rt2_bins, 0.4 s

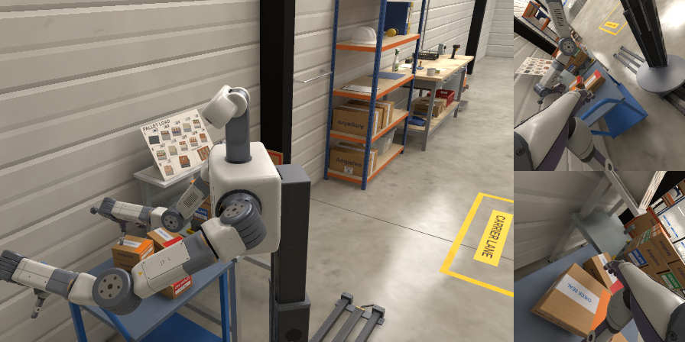R 480 -558 154, -10 7 -99, -49 -87 -2, 96, tips 13 -27 114, 21 121 114, 4 121 115, -13 122 112, -28 117 92. L 607 58 329, 10 -8 -99, 72 70 2, 96, tips 15 28 114, 21 -121 114, 4 -122 115, -13 -122 112, -28 -118 91. Base. Camera 186 1130 1202, -15 -90 -41, -99 17 -1

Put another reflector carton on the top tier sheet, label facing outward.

0 128 128 95 128 128 128 0 128 128 128 128 128 128 128 128 128 128 128 128 128 128 128 128 128 128 128 128 128 0 128 128 128 128 128 128 128 128 128 128 128 128 128 128 128 128 128 128
